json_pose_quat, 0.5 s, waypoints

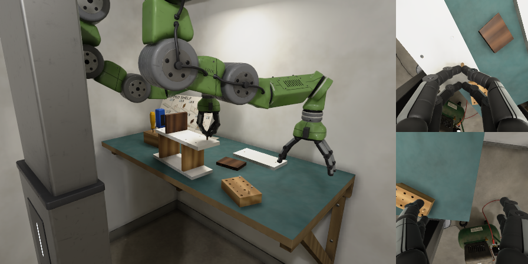R 528 -325 171, 0 0 -100, 14 -99 0, 126, tips 18 -79 144, 18 79 144, -18 79 143, -18 -79 144. L 492 82 200, 0 0 -100, 81 -58 0, 0, tips 18 6 147, 18 -8 147, -18 -6 147, -18 7 147. Base. Camera -261 -629 503, 67 69 -28, 72 -70 0
{"right": {"position": [0.528, -0.325, 0.171], "rotation": [0.002, -0.998, -0.068, -0.002], "gripper": 0.126, "thumb": [0.018, -0.079, 0.144], "index": [0.018, 0.079, 0.144], "middle": [-0.018, 0.079, 0.143], "ring": [-0.018, -0.079, 0.144]}, "left": {"position": [0.492, 0.082, 0.200], "rotation": [0.001, -0.889, -0.457, 0.001], "gripper": 0.000, "thumb": [0.018, 0.006, 0.147], "index": [0.018, -0.008, 0.147], "middle": [-0.018, -0.006, 0.147], "ring": [-0.018, 0.007, 0.147]}, "base": [0.000, 0.000, 0.000]}

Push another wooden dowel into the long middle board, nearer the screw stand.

{"right": {"position": [0.527, -0.326, 0.171], "thumb": [0.018, -0.079, 0.143]}, "left": {"position": [0.490, 0.083, 0.184], "rotation": [0.001, -0.889, -0.457, 0.000], "thumb": [0.018, 0.000, 0.144], "index": [0.018, 0.001, 0.143], "middle": [-0.018, 0.004, 0.143], "ring": [-0.018, -0.002, 0.143]}}
